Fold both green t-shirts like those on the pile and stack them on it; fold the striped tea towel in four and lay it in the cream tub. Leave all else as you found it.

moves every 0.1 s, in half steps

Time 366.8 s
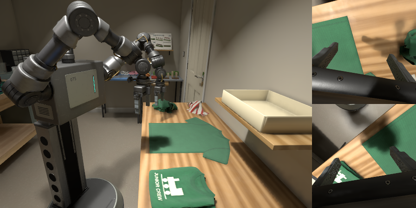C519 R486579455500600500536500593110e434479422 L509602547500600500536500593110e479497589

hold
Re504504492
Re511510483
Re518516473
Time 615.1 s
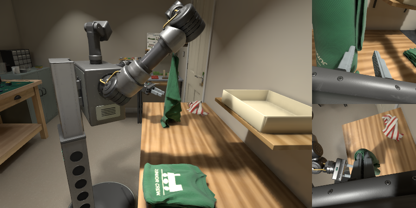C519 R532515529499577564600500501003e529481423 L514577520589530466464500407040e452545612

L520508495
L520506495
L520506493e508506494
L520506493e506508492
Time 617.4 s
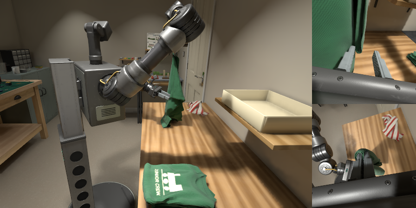C519 R532515529499577564600500501003e529481423 L525581516589531466464500407040e456554608

L506502496
L512504495
L516504493500502500500
L519502491500506500500
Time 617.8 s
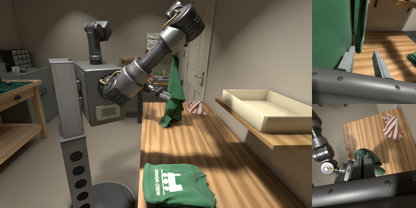C519 R532515529499577564600500501003e529481423 L528582515589530465463500407040e457555607

L517504489500512500500
L515504487500516500500
L515504485500516500500
L515502485500516500500
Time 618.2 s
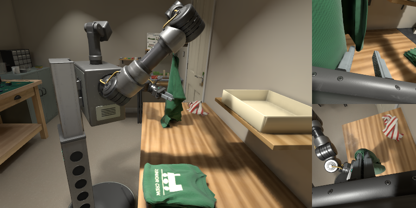C519 R532515529499577564600500501003e529481423 L531583512585531457455500411040e457558607

hold
hold
hold
hold
hold
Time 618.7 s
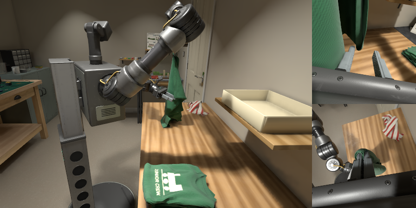C519 R532515529499577564600500501003e529481423 L532583511584531454452500412040e456559607

hold
hold
hold
hold
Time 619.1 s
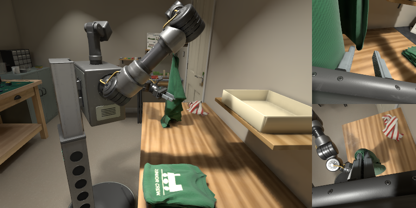C519 R532515529499577564600500501003e529481423 L532583511584531454452500412040e456559607

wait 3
L500498506
L501498512
L503498514
L505498510
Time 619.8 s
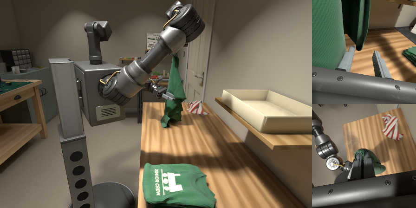C519 R532515529499577564600500501003e529481423 L532583513584531454452500412040e455558608

L508498504
L512498499
L518498493
L523498489
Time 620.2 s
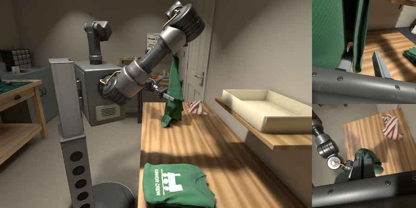C519 R532515529499577564600500501003e529481423 L534582513584531454452500412040e456558608

L527498483
L529498482
L521500485
hold
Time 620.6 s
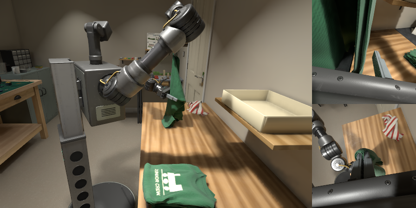C519 R532515529499577564600500501003e529481423 L539582510583531454452500412040e460558604

hold
hold
hold
hold
hold
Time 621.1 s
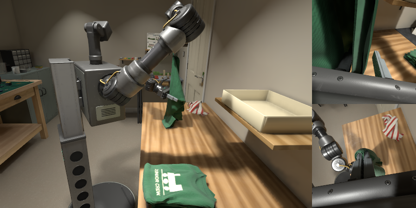C519 R532515529499577564600500501003e529481423 L539582510584531454452500412040e460558604

hold
hold
hold
hold
hold
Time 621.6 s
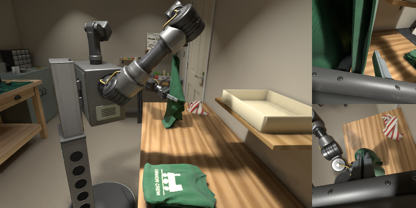C519 R532515529499577564600500501003e529481423 L539582510584531454452500412040e460558604

hold
hold
L494494504
L488492507
L481488509
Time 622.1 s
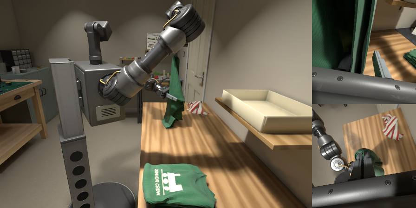C519 R532515529499577564600500501003e529481423 L538581511584531455452500412040e459558605

L481490509
L481488509
L483490509
L488492505
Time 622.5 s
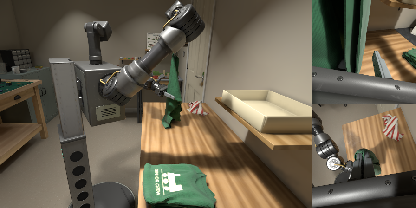C519 R532515529499577564600500501003e529481423 L535580512584531454452500412040e457556607

hold
hold
L500500500
hold
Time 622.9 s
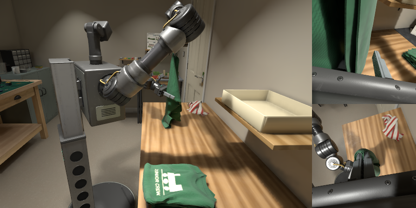C519 R532515529499577564600500501003e529481423 L534579513584531454452500412040e457555608

hold
L500500500
hold
hold
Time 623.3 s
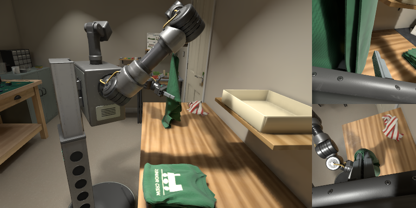C519 R532515529499577564600500501003e529481423 L534579513584531454452500412040e457555608

hold
hold
hold
hold
hold
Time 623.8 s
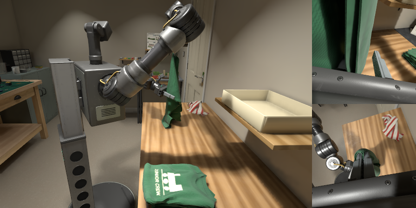C519 R532515529499577564600500501003e529481423 L534579513584531454452500412040e457555608

hold
hold
hold
L490500503
L479502509
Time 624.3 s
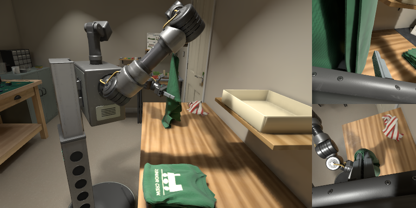C519 R532515529499577564600500501003e529481423 L534579513584531454452500412040e456555608

L473504513
L473504515
L473504515
L475502513e481496517
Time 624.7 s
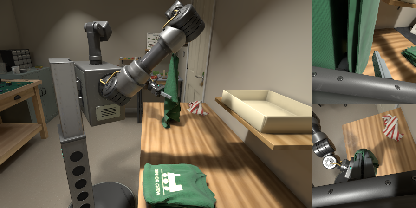C519 R532515529499577564600500501003e529481423 L529580515584531455452500412040e453557611

L482502507
hold
hold
hold
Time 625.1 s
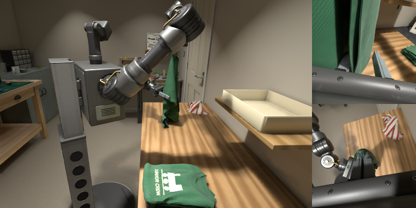C519 R532515529499577564600500501003e529481423 L527580516584531454452500412040e451556612

hold
hold
hold
hold
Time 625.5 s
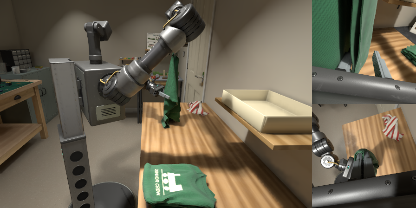C519 R532515529499577564600500501003e529481423 L527580516584531454452500412040e451556612

hold
hold
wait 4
L500500500500500500460
hold
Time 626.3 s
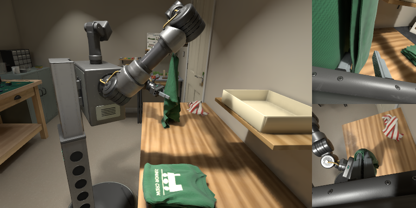C519 R532515529499577564600500501003e529481423 L527580516584531454452500412040e451556612

hold
hold
hold
hold
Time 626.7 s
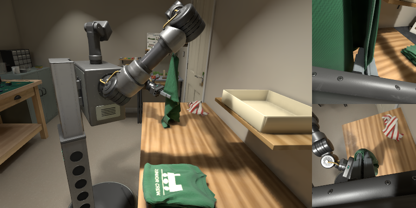C519 R532515529499577564600500501003e529481423 L527580516584531454452500412003e451556612

hold
hold
hold
hold
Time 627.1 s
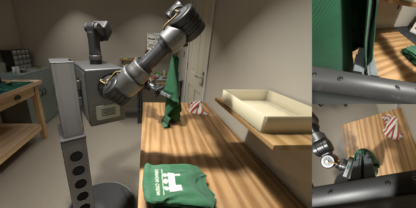C519 R532515529499577564600500501003e529481423 L527580516584531454452500412003e451556612

hold
hold
hold
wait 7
R498498492498500500500 L483490515502502504500
